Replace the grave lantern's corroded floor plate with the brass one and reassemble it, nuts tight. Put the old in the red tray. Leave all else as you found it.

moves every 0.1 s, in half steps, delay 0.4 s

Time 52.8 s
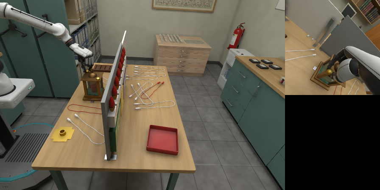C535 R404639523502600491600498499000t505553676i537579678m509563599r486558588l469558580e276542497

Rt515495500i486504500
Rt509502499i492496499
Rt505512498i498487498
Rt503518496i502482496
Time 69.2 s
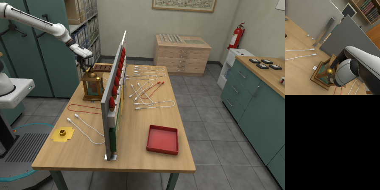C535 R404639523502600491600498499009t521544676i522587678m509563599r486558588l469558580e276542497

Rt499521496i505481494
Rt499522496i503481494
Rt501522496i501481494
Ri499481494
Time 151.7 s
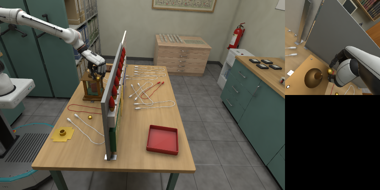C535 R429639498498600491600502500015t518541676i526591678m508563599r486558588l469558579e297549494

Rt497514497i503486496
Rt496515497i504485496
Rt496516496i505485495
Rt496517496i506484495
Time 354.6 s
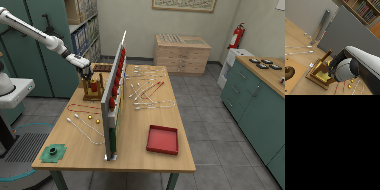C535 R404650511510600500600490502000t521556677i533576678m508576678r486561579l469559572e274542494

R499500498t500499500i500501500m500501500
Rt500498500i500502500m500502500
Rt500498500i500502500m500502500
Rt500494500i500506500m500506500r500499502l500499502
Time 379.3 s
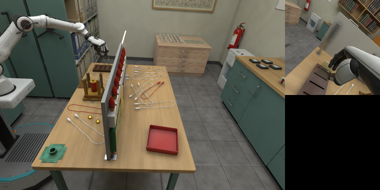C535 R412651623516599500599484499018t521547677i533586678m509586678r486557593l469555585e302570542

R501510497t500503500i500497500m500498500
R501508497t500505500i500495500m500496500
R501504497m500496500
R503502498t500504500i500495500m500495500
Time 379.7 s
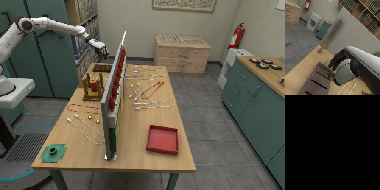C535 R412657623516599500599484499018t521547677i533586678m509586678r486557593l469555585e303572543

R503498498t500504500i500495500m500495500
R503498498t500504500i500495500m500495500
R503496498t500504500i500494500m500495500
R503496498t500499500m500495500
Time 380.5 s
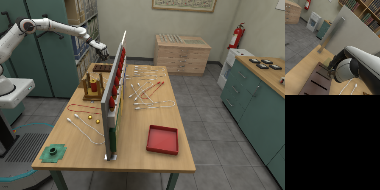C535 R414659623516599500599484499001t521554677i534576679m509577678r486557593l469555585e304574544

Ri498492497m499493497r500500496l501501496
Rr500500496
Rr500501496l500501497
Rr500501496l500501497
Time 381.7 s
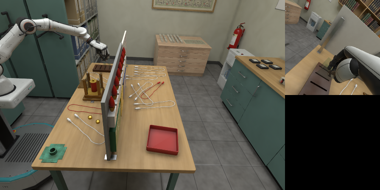C535 R415659623516599500599484499000t521556676i534576678m509576678r486558581l469559574e305574544

R485408498
R475404497
R474412488500504500500
R477426474501512502500
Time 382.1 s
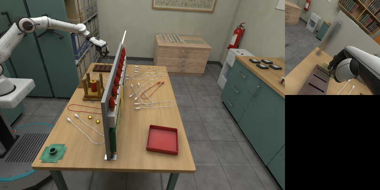C535 R415650623516599500599484499000t521556676i534576678m509577678r486560579l469560572e304572543

R486450454501520502500
R498470440501528502500
R504482430502532503500
R505484427504534502500
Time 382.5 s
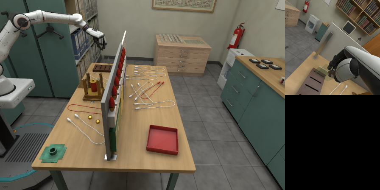C535 R410631622517599500599484497000t521556676i534576678m509577678r486560579l469560572e299567540

R505484427503536501500
R503484428501536502500
R503482428501534502500
R505484427500534500500
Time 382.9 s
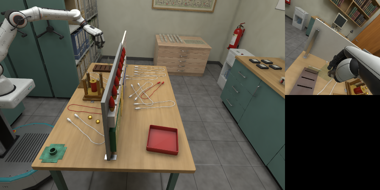C535 R410624609515599500596485476000t521556676i534576678m509577678r486560579l469560572e297563536

R506484429500534500500
R506484433501532502500
R502488445501526502500
R500492462500518500500
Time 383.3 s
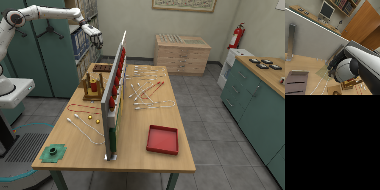C535 R411621594514599499587487452000t521556676i534576678m509577678r486560579l469560572e297560532

R500496481
R500498493
hold
hold
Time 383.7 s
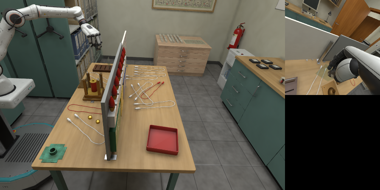C535 R412618581514599498575489435000t521556676i534576678m509577678r486560579l469560572e299560530

R498496485500506500500
R499494472502512499500
R502490454502520499500
R501488441502528499500
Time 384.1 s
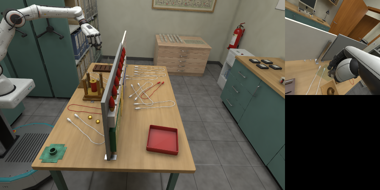C535 R412618580514599498573488433000t521556676i534576678m509577678r486560579l469560572e299560530

R503488432503532498500
R504488430503534498500
R504488430502534499500
R504488430502534499500
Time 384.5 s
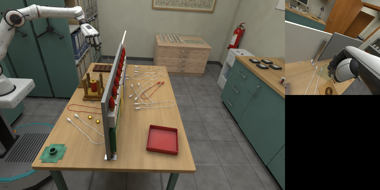C535 R412617573514599497565489425000t521556676i534576678m509577678r486560579l469560572e300560529

R504490430502534499500
R504488430501534497500
R504488430501532497500
R502490431502532499500
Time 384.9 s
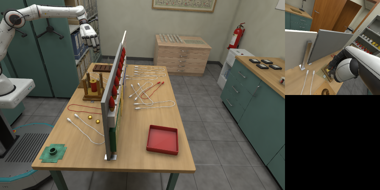C535 R414615558515599497544490411000t521556676i534576678m509577678r486560579l469560572e302560526

R503492428502534499500
R504496430499534498500
R502500431499534498500
R503502435501532497500
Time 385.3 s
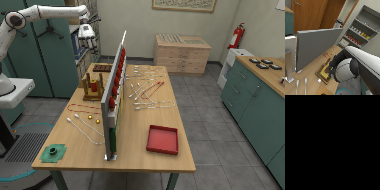C535 R415613543516599495520492402000t521556676i534576678m509577678r486560579l469560572e305560523

R500510446501526497500
R494518464500518500500
R493520481498510501500
R493516493
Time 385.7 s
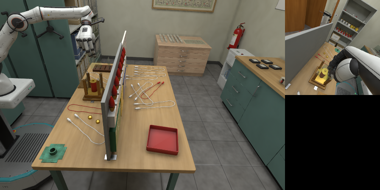C535 R416613528516598492495493400000t521556676i534576678m509577678r486560579l469560572e310563520

R495518499
R493518500
R484512500
R474504500
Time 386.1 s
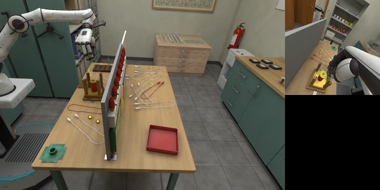C535 R415617522516598491483493402000t521556676i534576678m509577678r486560579l469560572e312564518

R479498492
R489500486
R496500482501494502500
R498500482501488506500
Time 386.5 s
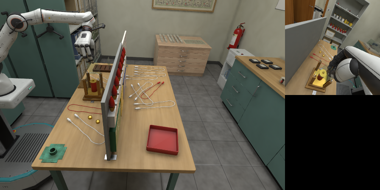C535 R413620522516598490483493402000t521556676i534576678m509577678r486560579l469560572e311563517

R505496490500484516500
R513496499500478523500
R516496504500476526500
R511496507501478525500
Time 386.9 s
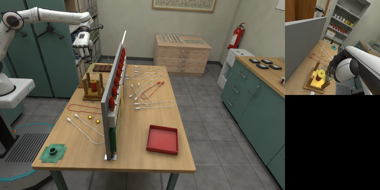C535 R411621520515598491487493401000t521556676i534576678m509577678r486560579l469560572e308559516

R505498504499486514500
hold
hold
R498496497502500499500
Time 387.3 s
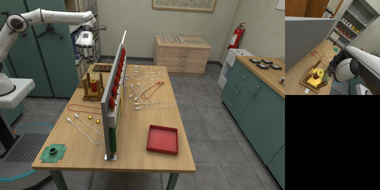C535 R414621520499600492504493400000t522556677i534576678m509577678r486560579l469560572e312563516

R499498498
R499500498
R497502499
R496502498
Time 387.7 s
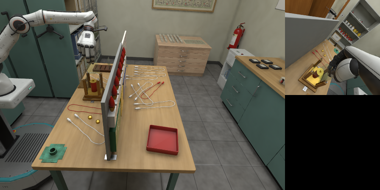C535 R414621521495600492508493401000t522556677i534576678m509577678r486560579l469560572e314565517

R498498497m500492495r499501500
hold
hold
hold
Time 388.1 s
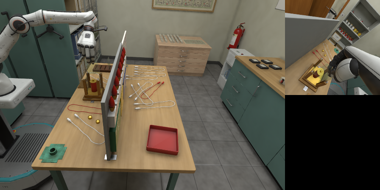C535 R414621521496600493508493401000t522556677i534576678m509577678r486560579l469560572e314565517

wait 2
R498498497499504505500
R501498495500510507500
R501500495499512505500
R499498494500510504500
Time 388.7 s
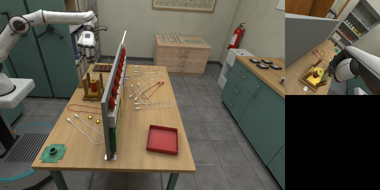C535 R414621521496600493508493401000t522556677i534576678m510577677r485561579l469560572e314565517

R499500494499510503500
R498498492499512503500
R496500493499512503500
R496500493501508502500
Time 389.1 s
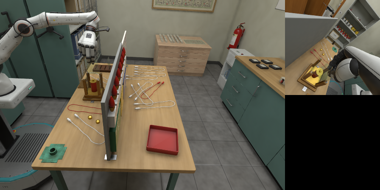C535 R414621521492599493502493400000t522556677i534576678m510576677r485561579l469560572e319570518

R496502498501500502500
R497504499499492503500t501514495i499494498
R497502502498492501500
hold
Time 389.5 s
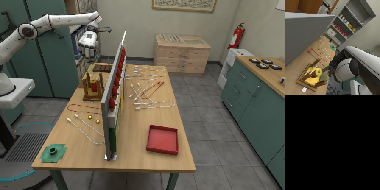C535 R415621520490599493494493400000t522556677i533576678m510577677r485561579l469560572e323574519

R496496498
hold
hold
hold
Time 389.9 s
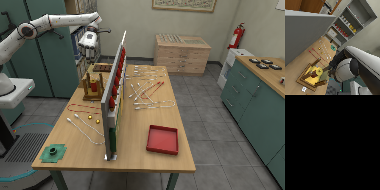C535 R415622520490599493497493400000t522556676i534576678m510577677r485561579l469560572e322574519

hold
R495500496
hold
R496498498
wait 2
R498500501502498499500
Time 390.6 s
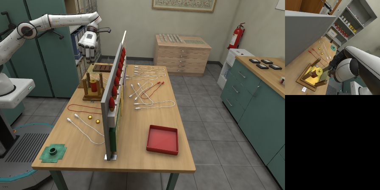C535 R414622520490599493497492400000t522556676i534576678m510577677r485561579l469560572e322573519

R500502504
R501504509500496496500
R504508510500494493500
R501512506501496490500
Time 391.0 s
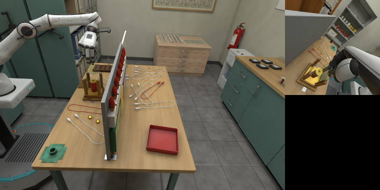C535 R414622520490599493497493400000t522556676i534576678m510577677r485561579l469560572e322573519

R500522500500498488500
R499538498501500490500
R499552498500500493500m499494497
R499564498
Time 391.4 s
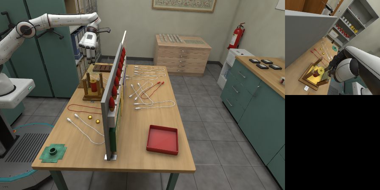C535 R415623522493600493500493400000t522556676i534576678m510576677r485561579l469560572e320571519

R497566499
R497564499
R496558498
R496540498
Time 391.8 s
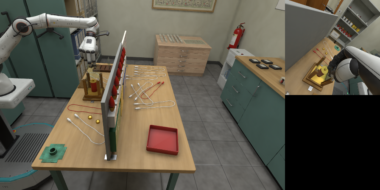C535 R416632522499600493500493400000t522556676i534576678m510576676r485561579l469560572e317568518

R496522498
R496508498
R498504497
hold
